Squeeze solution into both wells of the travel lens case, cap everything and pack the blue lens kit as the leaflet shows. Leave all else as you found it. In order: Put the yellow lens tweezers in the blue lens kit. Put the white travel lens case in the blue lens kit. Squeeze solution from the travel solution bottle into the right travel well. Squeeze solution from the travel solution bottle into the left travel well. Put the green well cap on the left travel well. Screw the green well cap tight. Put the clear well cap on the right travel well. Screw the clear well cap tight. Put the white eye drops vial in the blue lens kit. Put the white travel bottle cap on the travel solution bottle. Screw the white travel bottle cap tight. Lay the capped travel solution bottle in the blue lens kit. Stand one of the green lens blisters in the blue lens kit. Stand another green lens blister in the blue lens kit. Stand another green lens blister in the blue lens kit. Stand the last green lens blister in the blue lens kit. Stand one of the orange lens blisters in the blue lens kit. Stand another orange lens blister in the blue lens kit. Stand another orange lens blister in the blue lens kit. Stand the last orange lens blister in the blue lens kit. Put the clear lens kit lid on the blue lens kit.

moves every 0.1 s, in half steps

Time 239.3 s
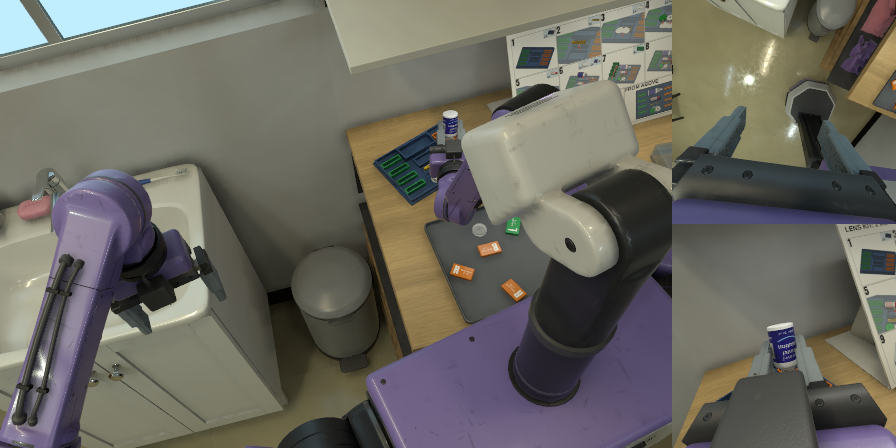C555 R532724466507503600600500493030e548644385 L426658331500600500592500539094e405643260

hold
hold
hold
hold
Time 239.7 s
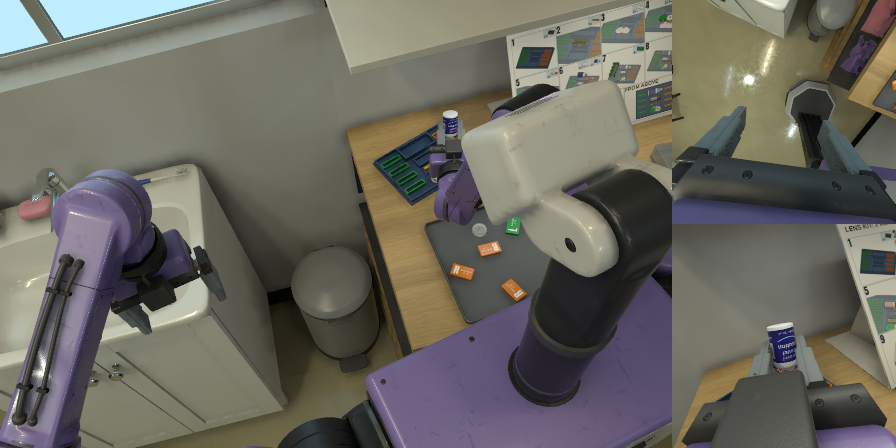C555 R532724466507503600600500493030e548644385 L426658331500600500592500539094e405643260

hold
hold
hold
hold
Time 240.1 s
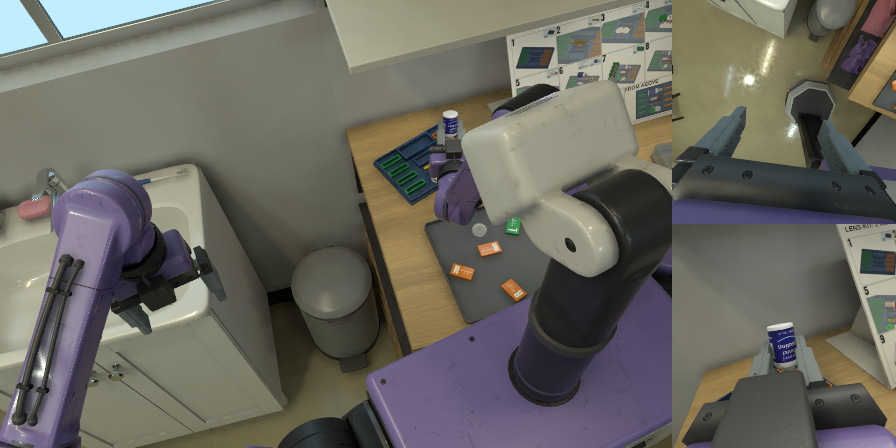C555 R532724466507503600600500493030e548644385 L426658331500600500592500539094e405643260

hold
hold
hold
hold
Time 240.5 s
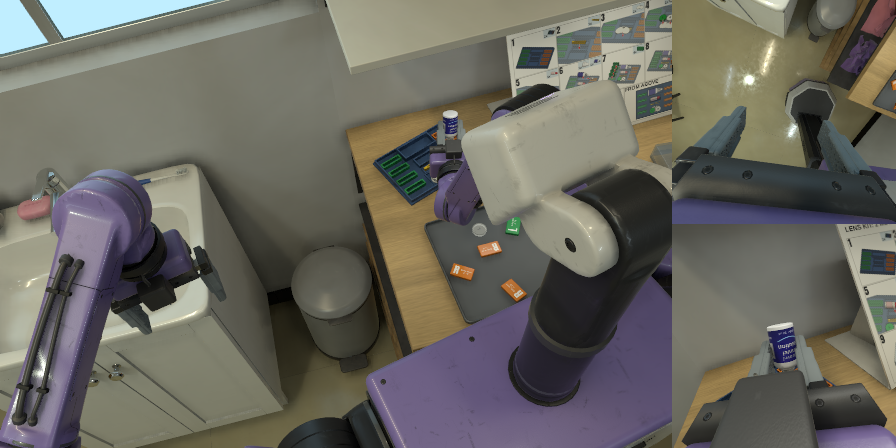C555 R532724466507503600600500493030e548644385 L426658331500600500592500539094e405643260

hold
hold
hold
hold
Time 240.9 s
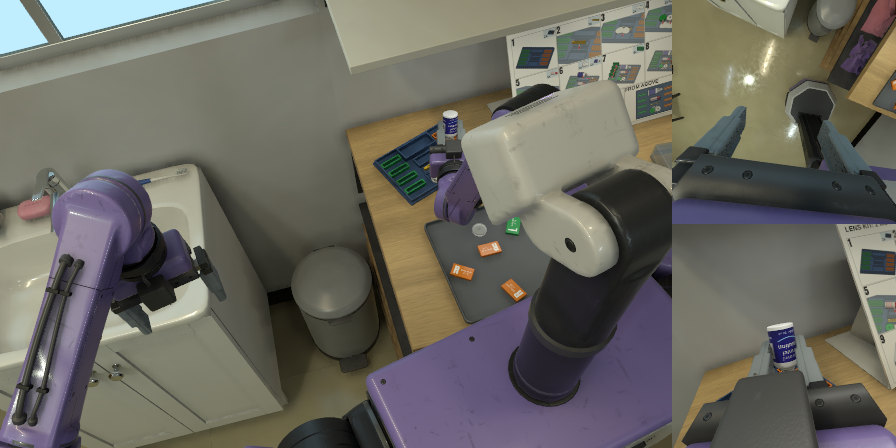C555 R532724466507503600600500493030e548644385 L426658331500600500592500539094e405643260

hold
hold
hold
hold
